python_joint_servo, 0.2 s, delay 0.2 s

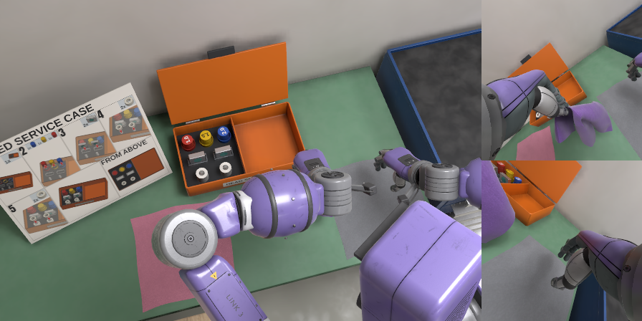R joints 107 80 -110 138 38 -60 73, 393 -250 108, 2 0 -100, 100 2 2, 48, tips 15 15 125, 24 78 125, 6 79 125, -10 40 66. L joints 134 21 -105 123 69 -76 98, 417 -32 244, 2 0 -100, -99 14 -1, 0, tips 14 -37 126, 20 -49 125, 4 -50 126, -13 -47 122. Torso joints 494. Base. Camera 69 255 1300, 39 -13 -91, -38 -93 -3
right.servo_j([1.870, 1.392, -1.917, 2.407, 0.656, -1.056, 1.274])
right.gripper.move(0.048)
right.move_thumb(0.015, 0.015, 0.125)
right.move_index(0.024, 0.078, 0.125)
right.move_middle(0.006, 0.079, 0.125)
right.move_ring(-0.010, 0.040, 0.066)
left.servo_j([2.332, 0.364, -1.830, 2.141, 1.210, -1.319, 1.719])
left.gripper.move(0.000)
left.move_thumb(0.014, -0.037, 0.126)
left.move_index(0.020, -0.049, 0.125)
left.move_middle(0.004, -0.050, 0.126)
left.move_ring(-0.013, -0.047, 0.122)
torso.move(0.494)
base.move(0.000, 0.000, 0.000)

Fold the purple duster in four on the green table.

left.servo_j([2.279, 0.378, -1.875, 2.219, 1.111, -1.328, 1.804])
left.move_thumb(0.017, -0.057, 0.119)
left.move_index(0.020, -0.039, 0.121)
left.move_middle(0.005, -0.045, 0.123)
